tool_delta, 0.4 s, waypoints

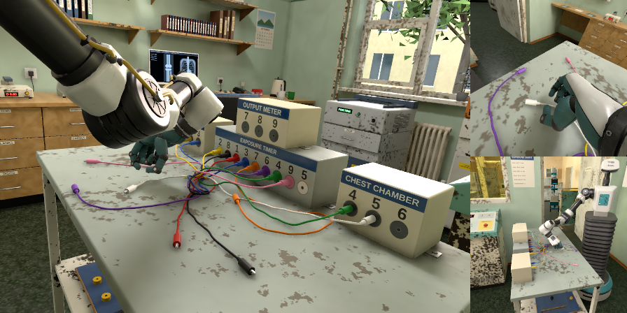R -205 271 747, -23 90 -37, -85 0 52, 11, tips 17 29 106, 17 65 108, 6 44 74, -10 41 66, -21 40 59. Base. Camera 1109, 2 27 96, 100 -8 0

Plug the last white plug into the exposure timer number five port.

R518498547511500477500t500500500i500500500m500500500r500500500l500500500
